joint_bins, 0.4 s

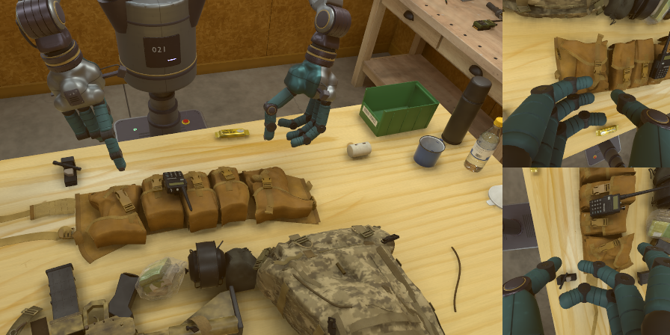R joints 2 47 -8 67 -1 64 -2, 841 -262 243, 2 22 -97, 99 -10 0, 38, tips 0 -73 232, 37 125 231, 0 -7 220, -37 -34 165. L joints 11 50 1 68 1 48 67, 909 269 184, 24 -30 -92, -20 -94 26, 38, tips 0 73 232, 37 1 225, 0 6 220, -37 31 196. Torso joints 222. Camera 1791 -217 1036, -65 27 -71, 31 95 7

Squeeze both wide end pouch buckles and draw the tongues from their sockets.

134 145 122 107 146 134 170 48 128 128 128 128 128 128 128 128 128 128 128 128 134 139 138 122 134 119 116 49 128 128 128 128 128 128 128 128 128 128 129 123 128
